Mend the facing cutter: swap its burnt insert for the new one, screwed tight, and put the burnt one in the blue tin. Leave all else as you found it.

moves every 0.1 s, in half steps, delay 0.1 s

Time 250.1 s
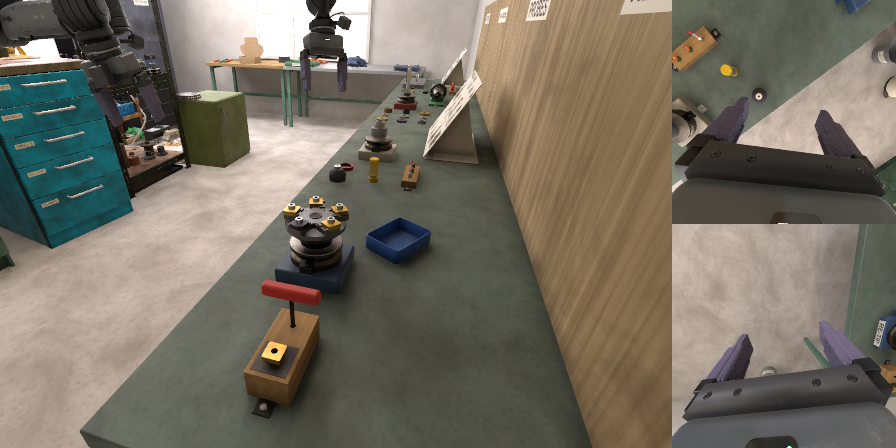C529 R390548444517598513598485485094e310500471 L491538495505596473412491454094e477457584

hold
B501498500
B504493500
B508487500
B511480500
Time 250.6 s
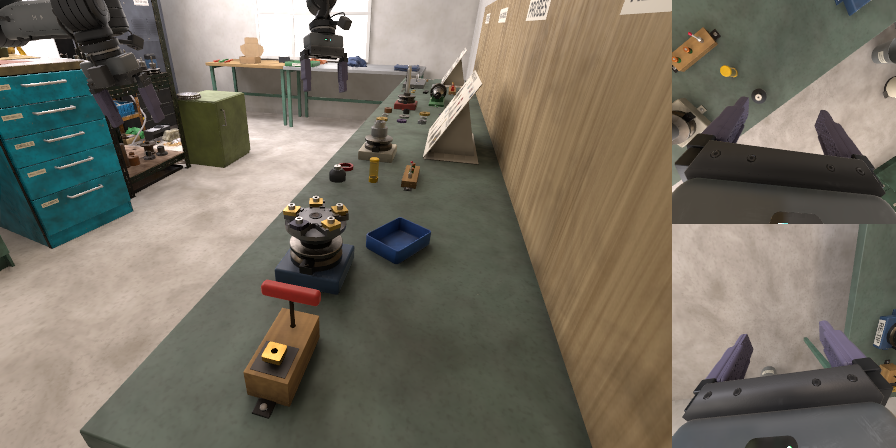C529 R391548441516598513598485485094e311500468 L492538492505596473412492454094e477457581

B515473500
B519467500
B522462500
B525457500
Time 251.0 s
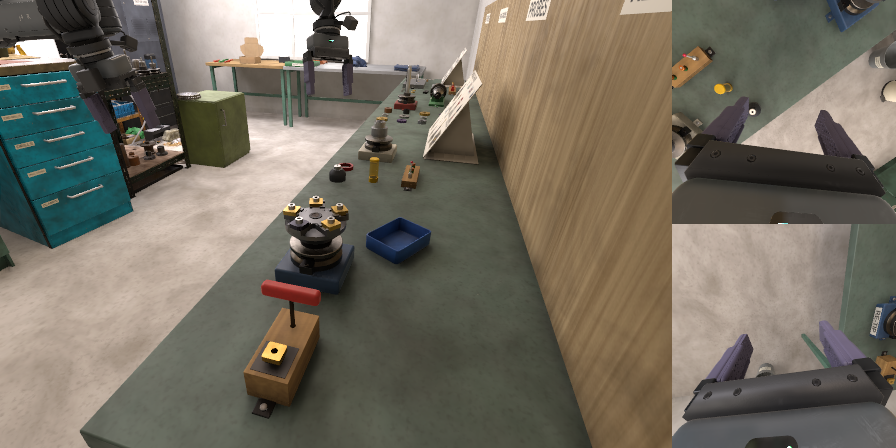C529 R394548425517598513598485485094e315500452 L496538476505596473412492454094e481457566

B527452500
B529449500
B531445500
B533443500
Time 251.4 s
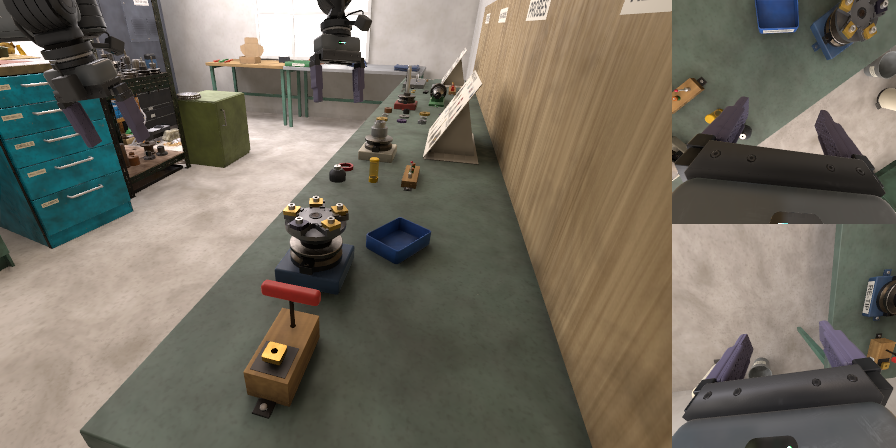C529 R400548400517598513598485485094e321500427 L502538451505596473412491454094e487457540

B534441500
B535440500
B535439501
B534439501
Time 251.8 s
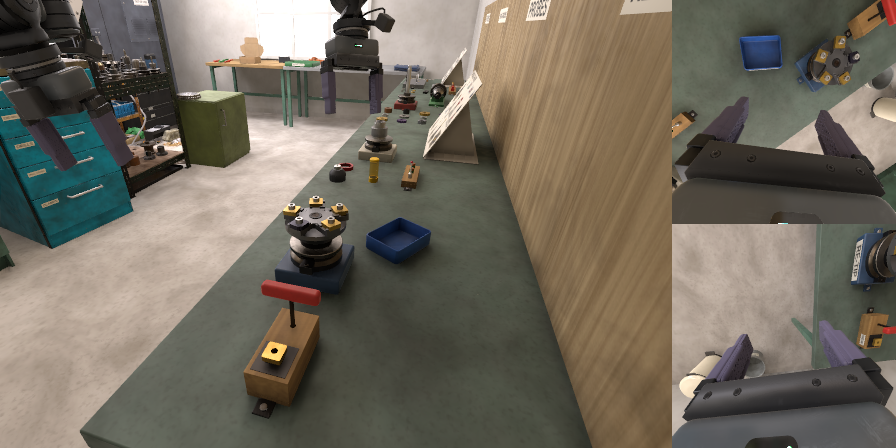C529 R408548370517598513598485485094e328500397 L509538421505596473412491454094e494457510

B534441500
B533443500
B531445500
B529448500
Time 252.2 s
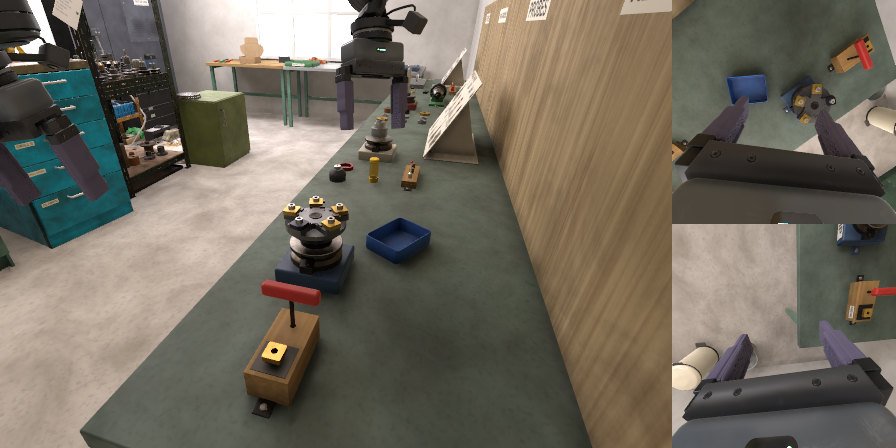C529 R415548341517598513598485485094e335500368 L516538392505596473412492454094e501457482

B527452500
B525457500
B522462500
B519467500
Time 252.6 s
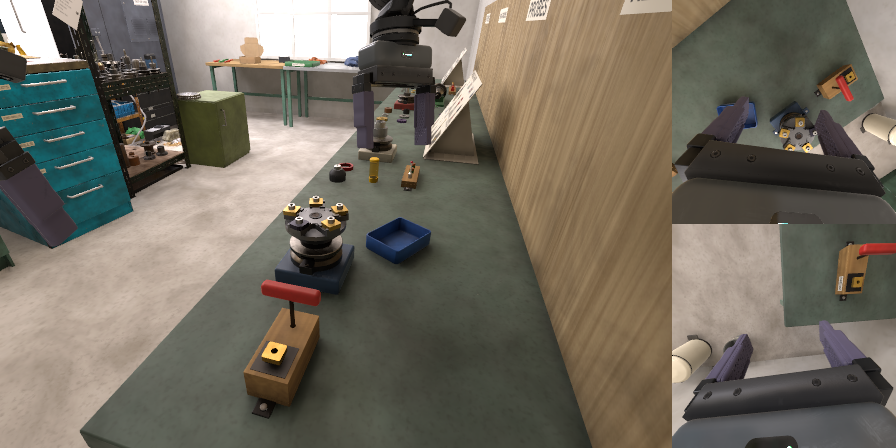C529 R420547319517598513598485485094e340500346 L521538370505596473412491454094e506457460

B516473500
B512479500
B508485500
B504492500
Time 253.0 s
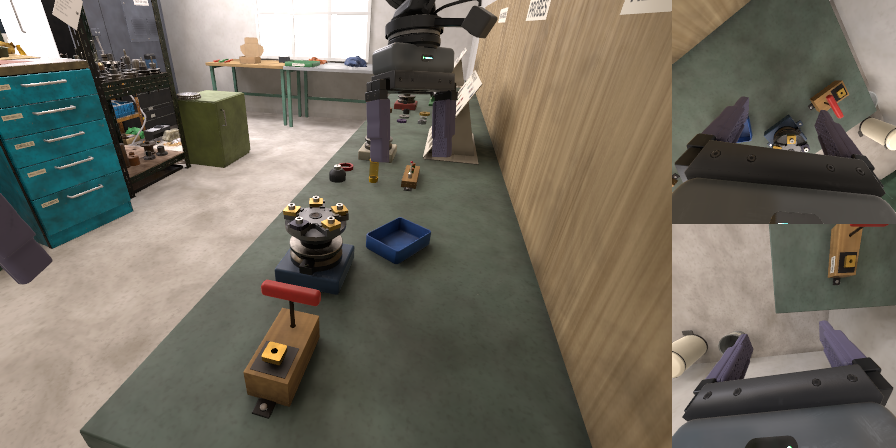C529 R423548308516598513598485485094e343500335 L524538359505596473412491454094e509457449

hold
hold
hold
hold
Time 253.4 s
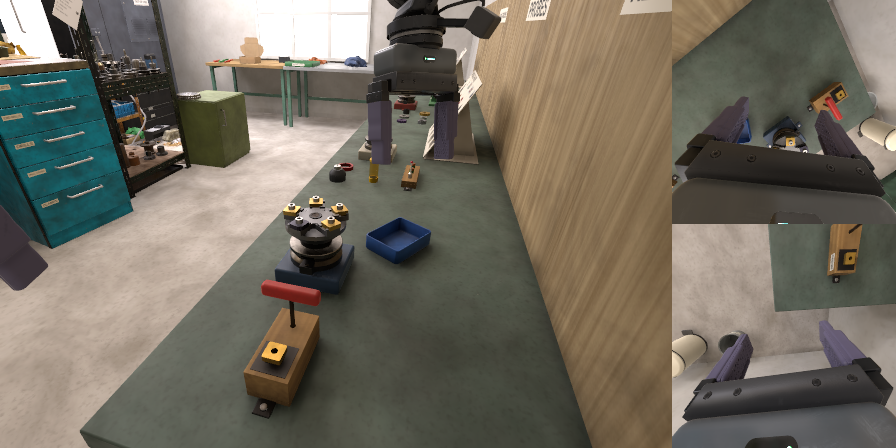C529 R423548308516598513598485485094e343500335 L524538359505596473412492454094e509457448

hold
hold
hold
R506500500499498498500
R516500499497492497500
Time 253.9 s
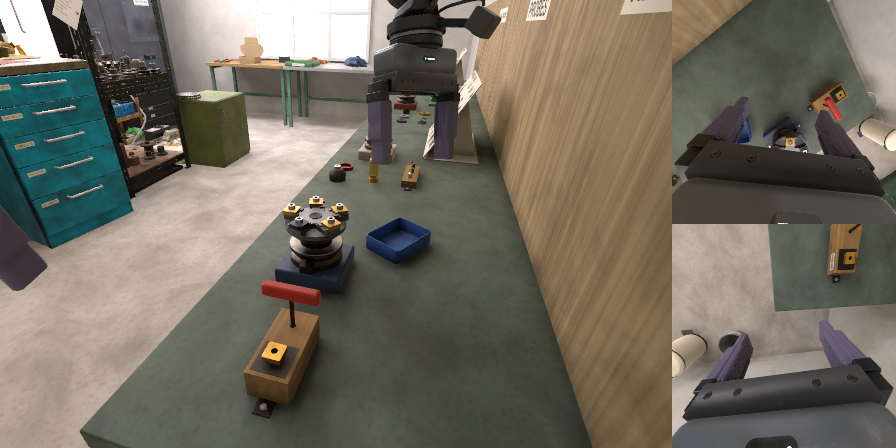C529 R423548307517598513598485486094e343501335 L524538358505596473412491454094e509457448

R529498500494486495500
R542496500492482494500
R555496503490476493500
R566492504486470489500
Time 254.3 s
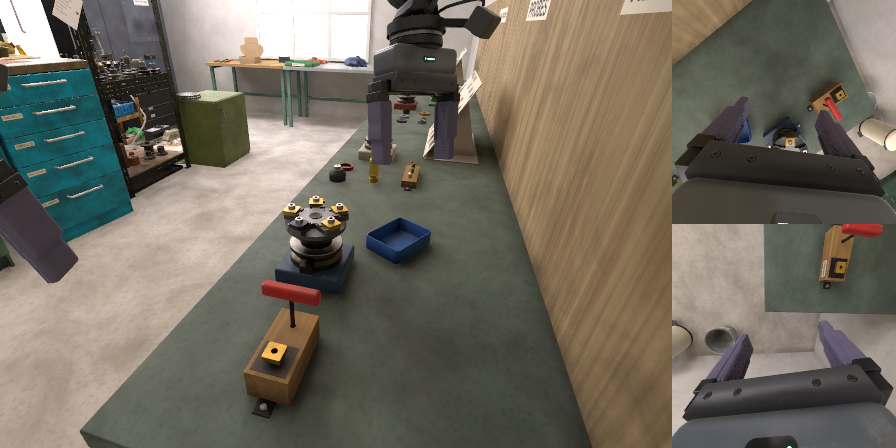C529 R432547308519598509598480501094e347504330 L524538358505596473412492454094e509457448

R579488506483464486500
R590484509478460483500
R600478514475456480500
R607470523474450476500
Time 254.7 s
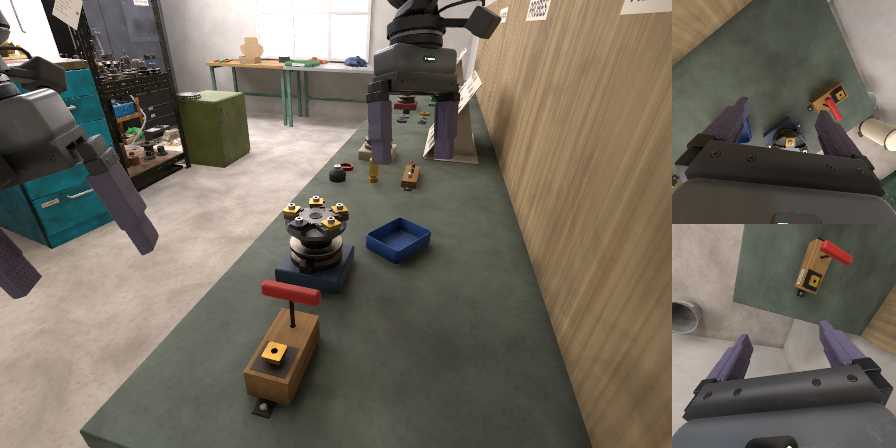C529 R451544310529596501590472533094e355509320 L524538358505596473412492454094e509457448

R614462533470446475500
R617456545467442472500
R615450552464438469500
R613446571463434467500
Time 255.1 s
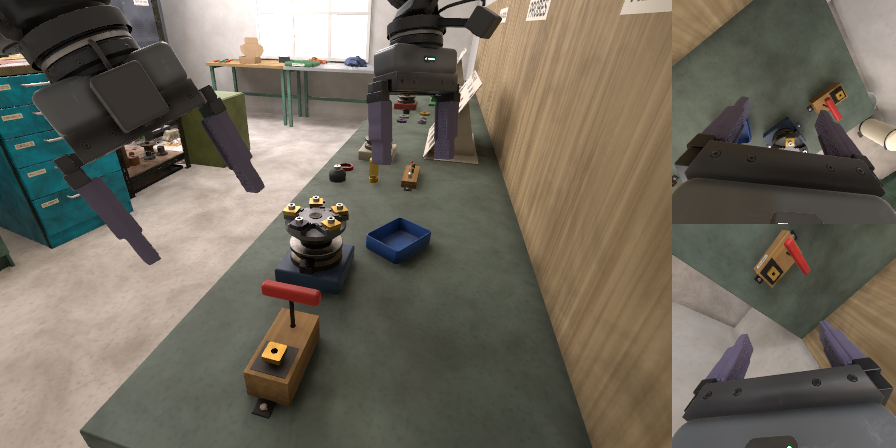C529 R476535319549587495560471575094e369512307 L524538358505596473412492454094e509457448

R603446582461432466500e567502445
R589450597459430466500e566494435
R568460605459426466500e567488437
R548474613459424468500e564482440
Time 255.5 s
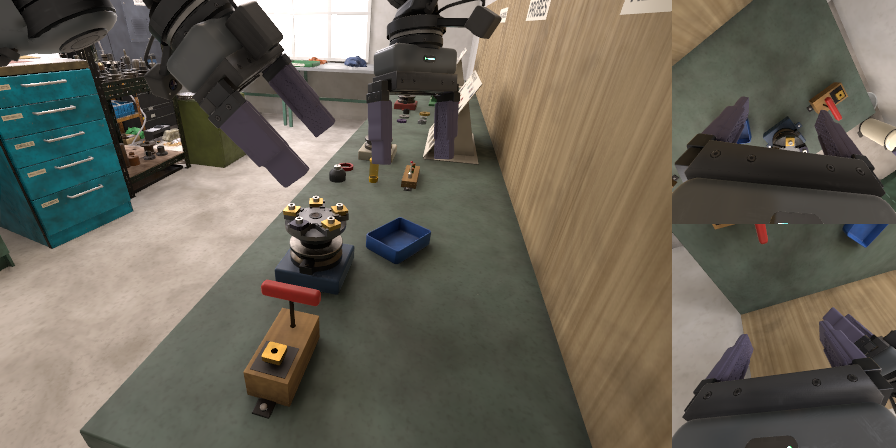C529 R496525338570572502507491599094e386511292 L524538358505596473412492454094e509457448

R524492612459422473500e561472436
R501510604460422476500e560462434
R483530592461422480500e558458435
R469546580463422486500e560456441
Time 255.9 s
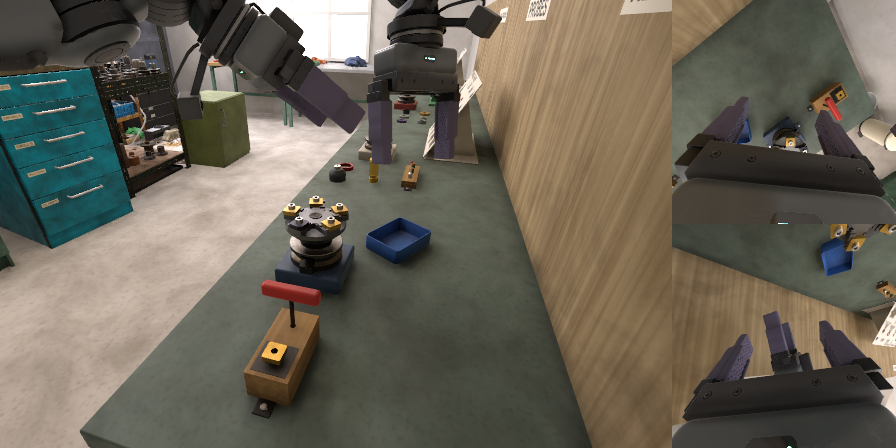C529 R498527360575562524452525584094e400503278 L524538358505596473412492454094e509457448

R461554568464424490500e563454450
R459556558464426492500e566454462
R460554549464426492500e570456475
R465548544466426491500e575460486
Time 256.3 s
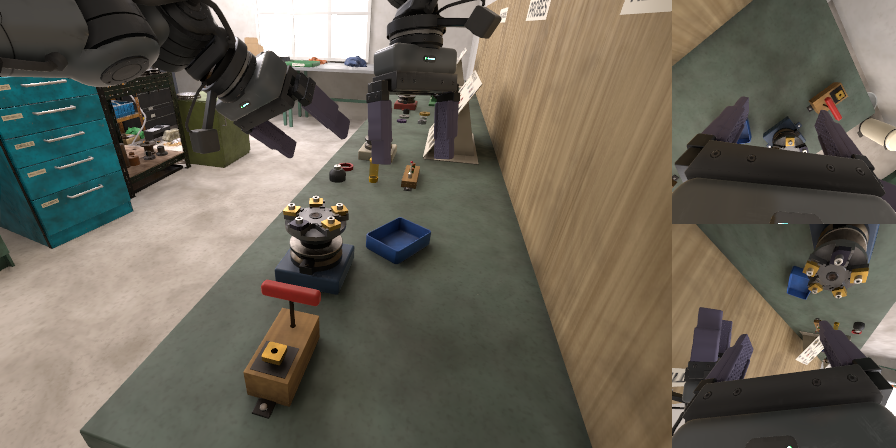C529 R490538373560567544420548537094e415494269 L524538358505596473412492454094e509457448

R467544537467426493500e580462495
R468542526465428494500e583460505
R472538512465432496500e582456509
R477538494466436497500e578454510
